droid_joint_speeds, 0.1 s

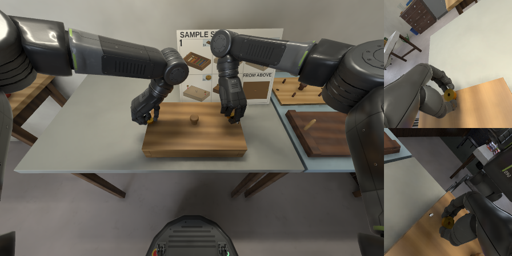R joints 111 18 -107 67 126 -114 -146, 498 -140 97, 0 1 -100, -97 -26 0, 16, tips 16 30 124, 24 60 125, 7 62 125, -10 43 56, -22 41 51. L joints 123 15 -122 88 107 -103 168, 497 155 79, 0 0 -100, 26 -97 0, 21, tips 15 -28 124, 24 -62 125, 6 -64 125, -10 -43 56, -22 -42 51. Torso joints 179. Base. Head 0 43. Camera 160 0 472, 60 0 -80, 0 -100 0

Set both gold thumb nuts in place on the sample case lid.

[0.03, -0.01, -0.08, 0.00, 0.05, 0.04, -0.03, 0.99, 0.000, 0.000, 0.000, 0.000, 0.000, 0.000, 0.000, 0.000, 0.000, 0.000, 0.000, 0.000, 0.000, 0.000, 0.000, -0.01, -0.01, 0.00, -0.01, 0.00, 0.00, 0.00, 0.94, 0.000, 0.000, 0.000, 0.000, 0.000, 0.000, 0.000, 0.000, 0.000, 0.000, 0.000, 0.000, 0.000, 0.000, 0.000, 0.003, 0.000, 0.000, 0.00, 0.00, 0.00]
